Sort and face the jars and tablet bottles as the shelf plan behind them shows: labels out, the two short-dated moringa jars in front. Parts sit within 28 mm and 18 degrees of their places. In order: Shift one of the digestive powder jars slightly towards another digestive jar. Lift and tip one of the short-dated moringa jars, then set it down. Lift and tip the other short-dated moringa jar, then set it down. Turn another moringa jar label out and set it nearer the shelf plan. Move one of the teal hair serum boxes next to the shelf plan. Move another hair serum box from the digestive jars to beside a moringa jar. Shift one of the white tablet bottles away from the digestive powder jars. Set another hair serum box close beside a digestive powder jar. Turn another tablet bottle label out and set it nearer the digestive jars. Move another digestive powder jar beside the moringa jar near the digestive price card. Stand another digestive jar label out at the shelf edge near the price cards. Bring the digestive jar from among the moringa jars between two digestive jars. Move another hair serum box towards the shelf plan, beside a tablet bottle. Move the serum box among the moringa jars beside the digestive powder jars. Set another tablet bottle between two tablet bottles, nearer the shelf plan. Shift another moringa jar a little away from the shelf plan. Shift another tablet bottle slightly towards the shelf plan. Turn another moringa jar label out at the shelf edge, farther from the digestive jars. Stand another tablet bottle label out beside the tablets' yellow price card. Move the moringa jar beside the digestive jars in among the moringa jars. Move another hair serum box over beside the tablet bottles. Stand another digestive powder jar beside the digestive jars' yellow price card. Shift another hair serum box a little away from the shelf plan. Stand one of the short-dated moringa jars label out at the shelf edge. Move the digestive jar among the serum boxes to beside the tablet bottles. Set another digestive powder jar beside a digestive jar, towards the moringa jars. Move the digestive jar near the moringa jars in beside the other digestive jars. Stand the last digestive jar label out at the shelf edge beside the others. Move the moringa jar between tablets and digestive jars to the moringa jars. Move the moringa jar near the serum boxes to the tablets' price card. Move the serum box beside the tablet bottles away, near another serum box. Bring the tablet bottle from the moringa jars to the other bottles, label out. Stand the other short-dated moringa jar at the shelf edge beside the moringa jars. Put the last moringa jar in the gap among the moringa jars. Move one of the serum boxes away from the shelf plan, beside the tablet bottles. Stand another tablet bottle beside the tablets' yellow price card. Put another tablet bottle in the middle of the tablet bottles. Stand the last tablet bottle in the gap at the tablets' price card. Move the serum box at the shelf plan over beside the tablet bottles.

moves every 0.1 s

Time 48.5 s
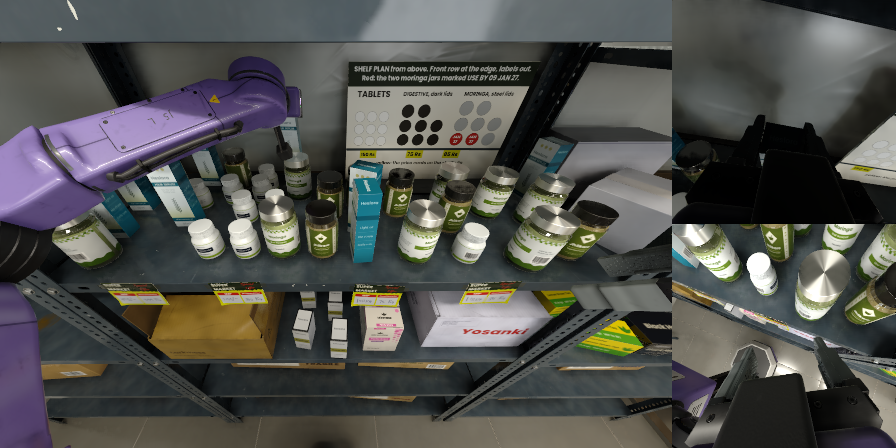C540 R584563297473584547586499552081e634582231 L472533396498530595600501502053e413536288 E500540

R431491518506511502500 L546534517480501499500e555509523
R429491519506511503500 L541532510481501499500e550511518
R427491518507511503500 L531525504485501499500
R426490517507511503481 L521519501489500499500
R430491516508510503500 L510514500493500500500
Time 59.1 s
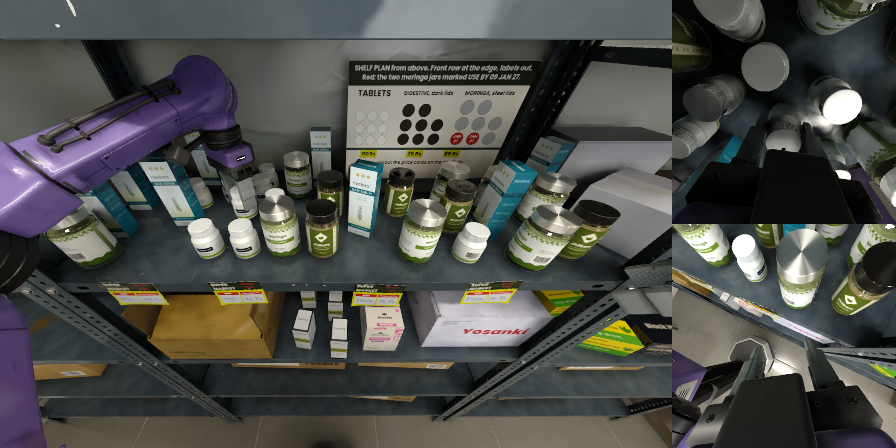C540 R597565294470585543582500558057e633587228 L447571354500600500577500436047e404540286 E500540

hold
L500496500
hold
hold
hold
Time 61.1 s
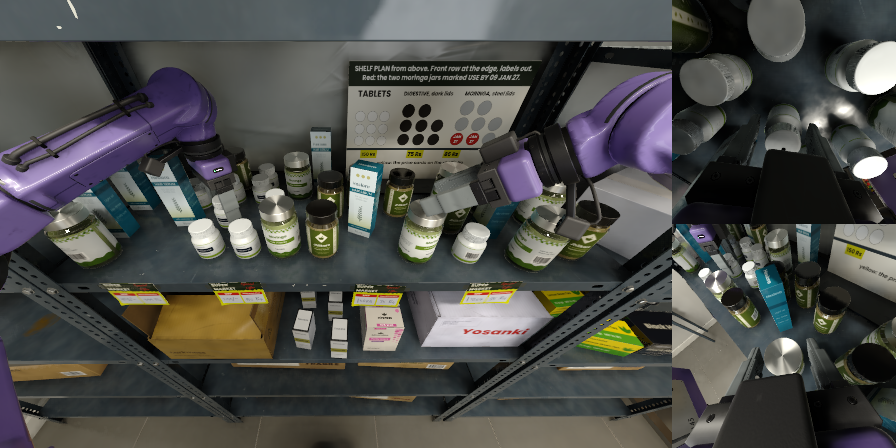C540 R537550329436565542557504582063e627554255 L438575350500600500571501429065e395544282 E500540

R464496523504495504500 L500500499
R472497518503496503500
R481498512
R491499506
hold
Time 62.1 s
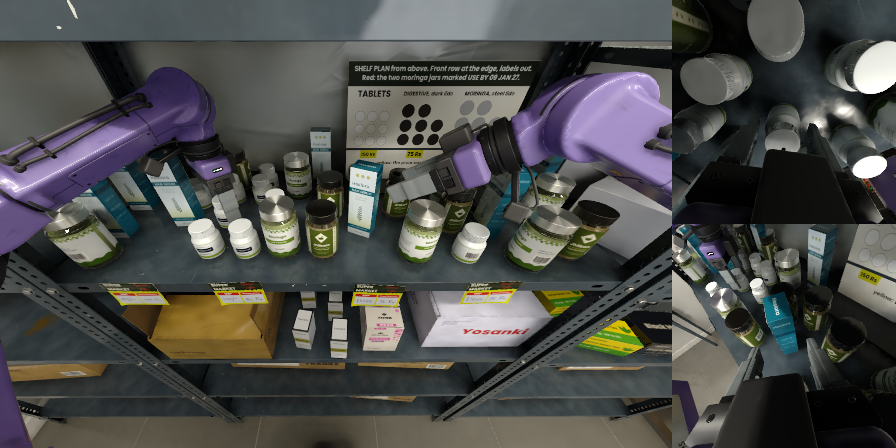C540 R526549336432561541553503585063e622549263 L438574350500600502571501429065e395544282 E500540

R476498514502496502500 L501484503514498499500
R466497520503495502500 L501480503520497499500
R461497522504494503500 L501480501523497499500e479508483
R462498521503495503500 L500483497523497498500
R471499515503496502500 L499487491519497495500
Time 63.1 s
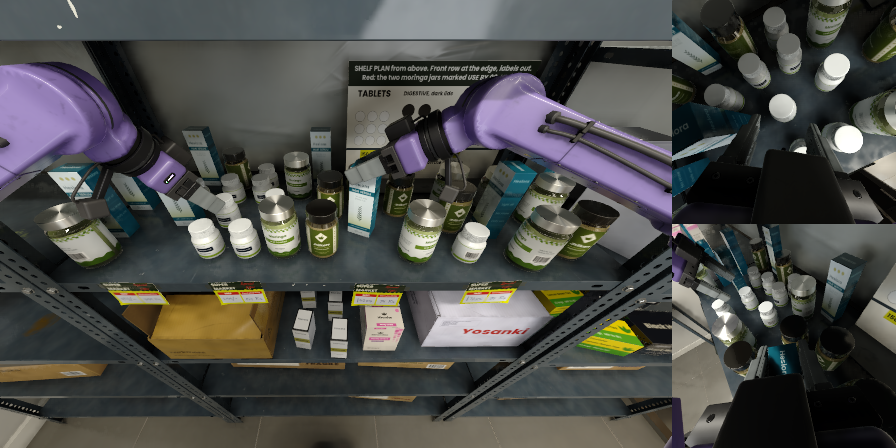C540 R508548347426556537544500590041e611544276 L436561343516585551580519443065e375554262 E500540

L481496472502500493500
L477500465499500495500
R501500501500501500496 L472503459497500496500
R500499500 L469504454496500497500
R500494500 L463506447495500497500
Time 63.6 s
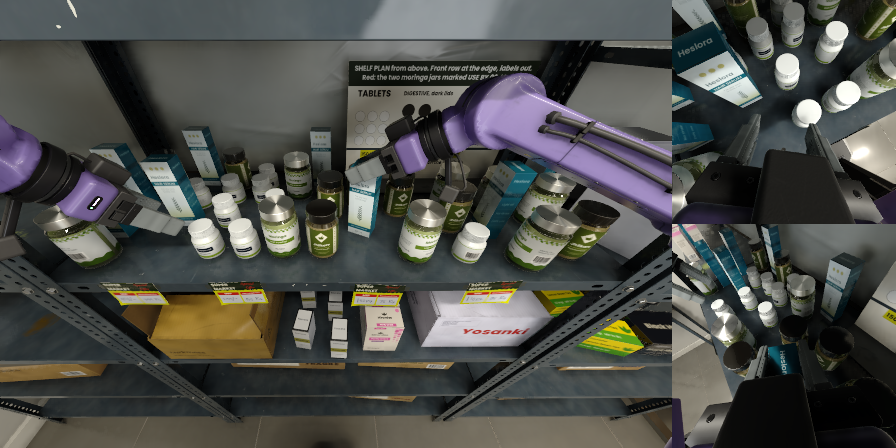C540 R508548347426556537545500589040e611544276 L424561324524583551582511444065e368564247 E500540

R500489500500500500500 L458507441495500496500
R500490499 L457508439494500496500
L458507442495500496500
R500498499 L464506450495500497500e502528466
L471505460496500498500e503523470
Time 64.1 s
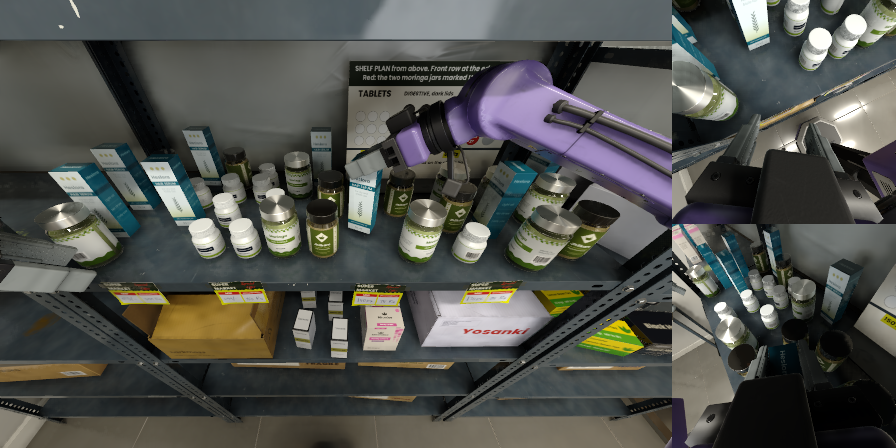C540 R508545346426556537545500589040e610543276 L406564299529584546583502444065e366582228 E500540

L480504472496500499500
L487503481
L493501490
L497501496499501500500
hold
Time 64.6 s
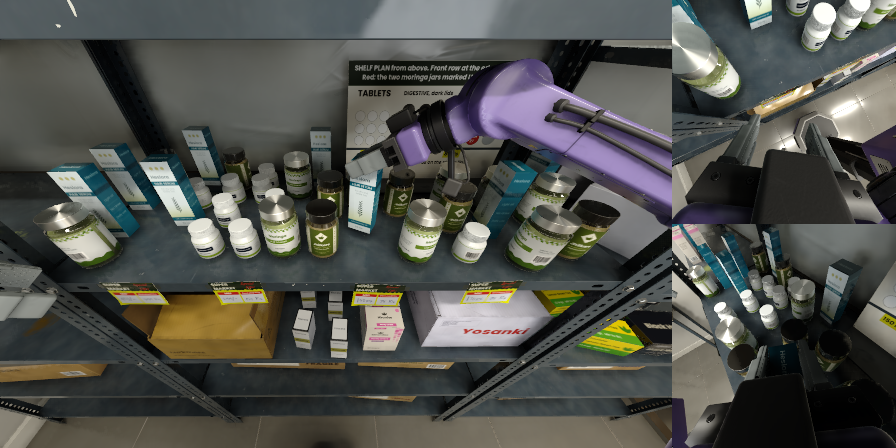C540 R508545346426556537545500589040e610543276 L402564292530585544582500443065e367585222 E500540

hold
hold
R500495501501501503500 L504499504500498500500
R498492503502503505500 L509499509500496499500
R496494508502508503500 L519498520499492499500
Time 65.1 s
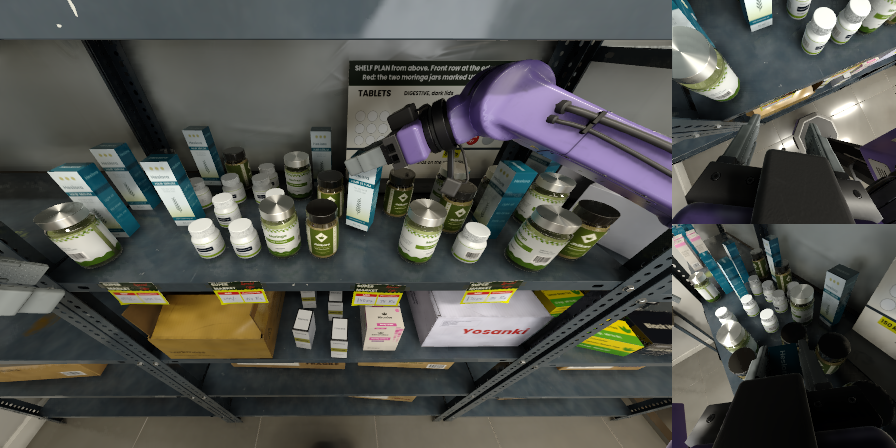C540 R508544347425553539546501589040e611543276 L403564294530585544583500445065e367585223 E500540

R493500511500513499500 L528497530498489499500
R490506511498511496500 L540496542498485499500
R490510509 L547496551498481498500
R494512506499502498500 L552495556499479497500
R499512503 L553495557499479497500
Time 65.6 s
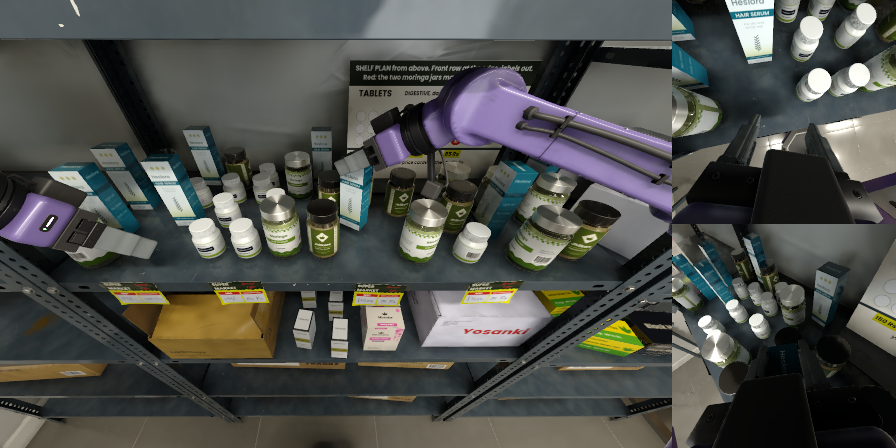C540 R504547351432556547557500582040e607538276 L422563315519586547595496470065e367570239 E500540

R502508500 L550496552500481497500
R502504498500500500517 L544497547500482498506
L539498543500483498500
R499501499 L537499541499484498500
L539502537498484498500
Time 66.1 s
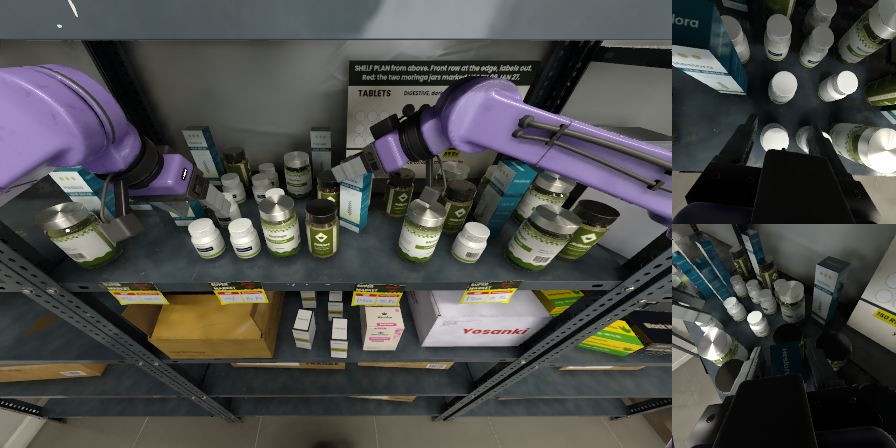C540 R504549351432556547557500582057e607538276 L441562336508587549600493496071e376553261 E500540

L542504531496484498500e533474538
L542505523495485497500e534476534
L539505517494487497500e533480529
L529503512495490497500
L518502508497493498500
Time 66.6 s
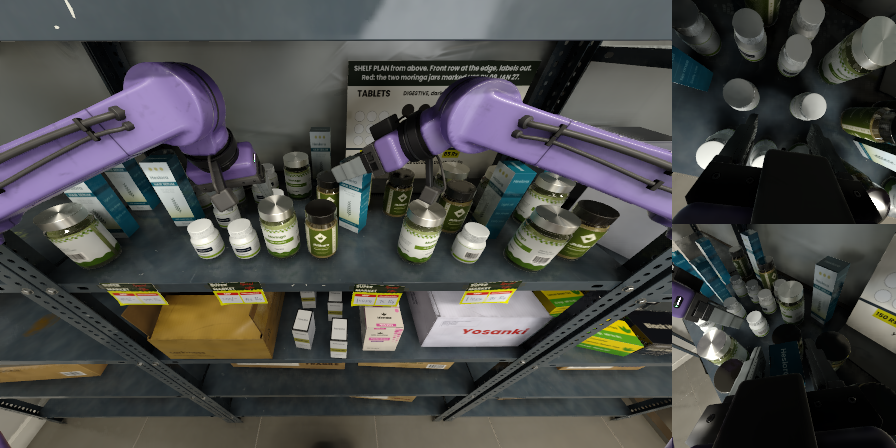C540 R504549351432556547557500582057e606538276 L457564345502591542598490518071e390543276 E500540

L508501504
hold
L501500499500500500500
hold
hold
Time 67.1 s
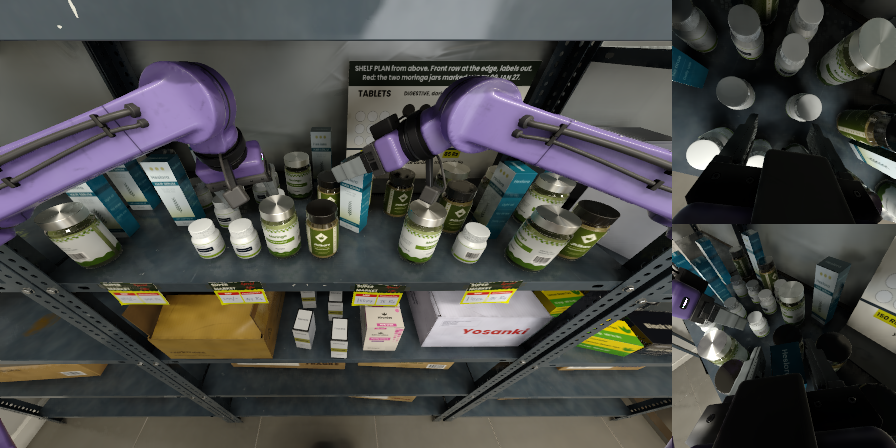C540 R504549351432556547557500582057e607538276 L459564346501591542598489519071e393541277 E500540

R506499496499500500500 L505500502499499500500
R512499492e510505494 L510501504498497499500
R524499483498501499500e519509486 L518503508495493499500
R536501475497502498500 L522506511493490499500
R548502469496503498500 L519512515491488501500
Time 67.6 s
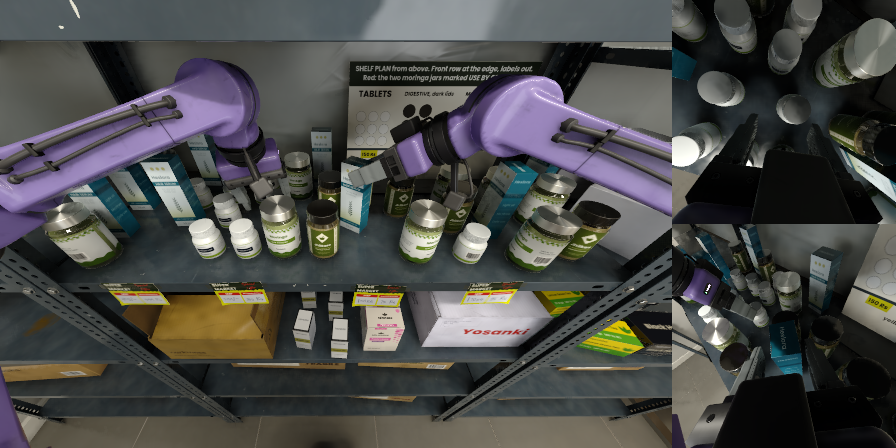C540 R513549345433558547558501581057e613541272 L465566349499593536595490529071e399539281 E500540

R556504466495504498500 L512517517490486501500
R559505464495505497500 L502520518489485502500e527499517
R558504464494505496500 L496520517489485502500e524502515
R553505467494505496500 L494516513491489502500e518503512
R548506470494504495500 L495511509494492501500
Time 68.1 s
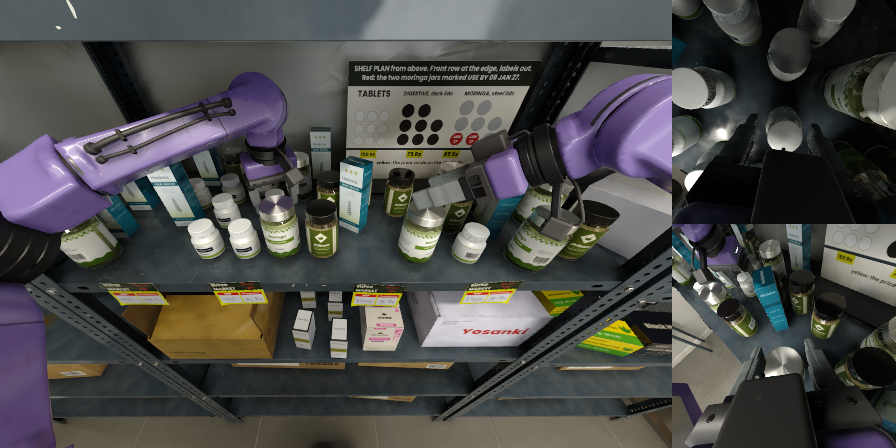C540 R539550329439564547565505576057e627552254 L465574356490598519587499549071e411538288 E500540

R547508471494504495500 L497505504
R549511469494505494500 L499502501500498500472
R556514465494506493500
R562517461493507491500
R566518459493507491500
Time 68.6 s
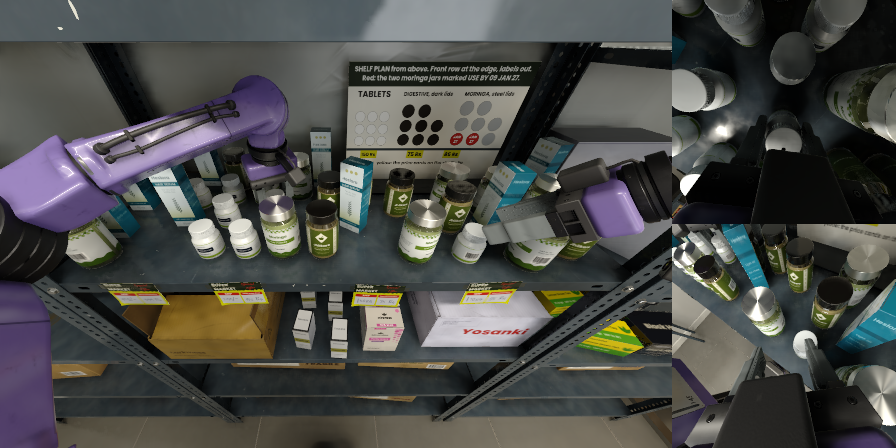C540 R563556314450573547572504570057e633567242 L465575357490598518586500551048e412538289 E500540

R565517459493508491500
R563516461493508491500e501535477 L500500500500501500495
R560515464493508491500 L499499500
R553514470494507492500 L499494500500500500500
R544512475495505494500 L499489500
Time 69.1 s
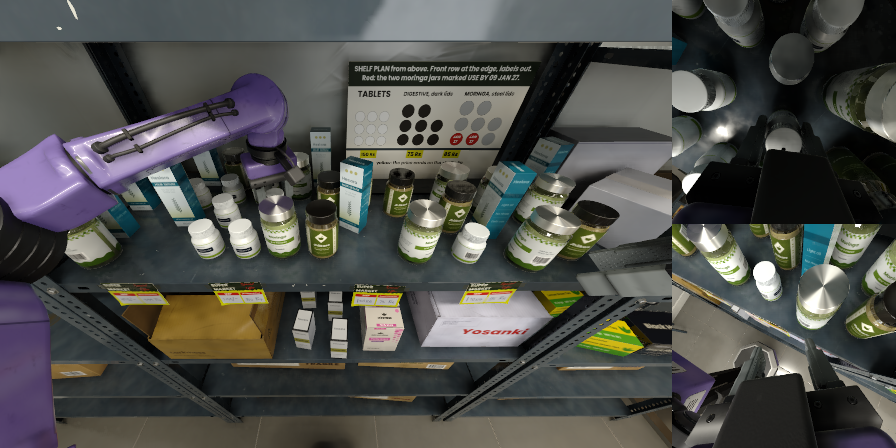C540 R590563299465582545579501561057e634584231 L465574357490598518586500551047e412538289 E500540

R532509483496504495500 L500486500
R521506488 L500487500
R511502494 L500492500
hold
hold
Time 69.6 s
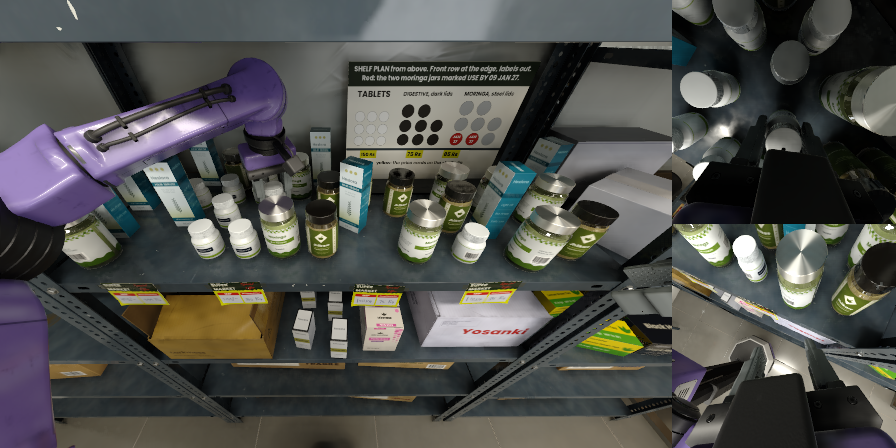C540 R597565295469584544581500559057e633588227 L465570357490598518586500551047e413536288 E500540

hold
hold
L501499499500504500500
R500500500 L501498499500508500500
L502498499501516501500e493508502
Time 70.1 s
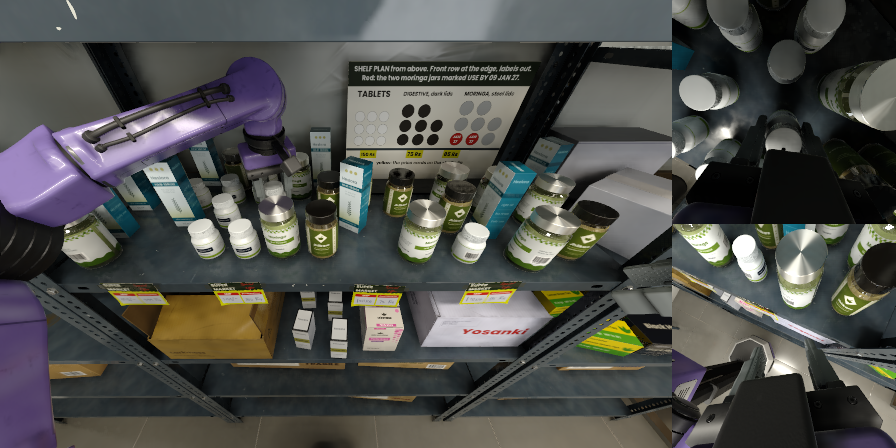C540 R597565295469585543581500559057e633588227 L465570356491598519589500546047e413536288 E500540

L502499500502524501500
R500500500 L503500500502533501500
L504500500503538500500e484519504
R500500500 L505499499503541500500e485521505
L506499498503541500500e487521505
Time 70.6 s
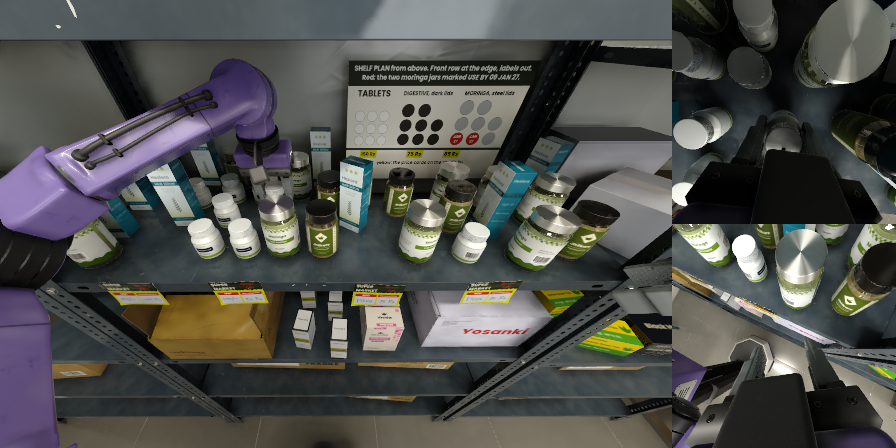C540 R597565295469585543581500559057e633588227 L467569356502597525600500493047e407543290 E500540

L506499498502541501500e490519505
L506500498502541501500e492518505
L506500498503541501500e494518506
L506500497503540501500e496518506
L506500497503540501500e498517506
